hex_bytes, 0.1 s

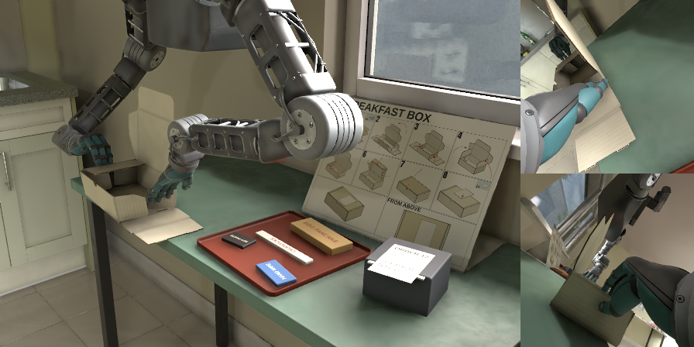R -419 463 1386, 52 57 -64, 37 -82 -43, 18, tips 15 30 125, 21 65 126, 4 63 124, -12 63 121. L -178 497 1135, 7 99 -11, 58 -13 -80, 29, tips 55 -104 74, 26 -143 97, 5 -152 103, -18 -145 97. Base. Camera 1330, 0 33 94, 100 0 0

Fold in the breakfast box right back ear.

800800800800800800F818008008008027F47F67FD80180F8008008007B47A37F87FE7EA898B1A800800800800800800800800800800800800800800800
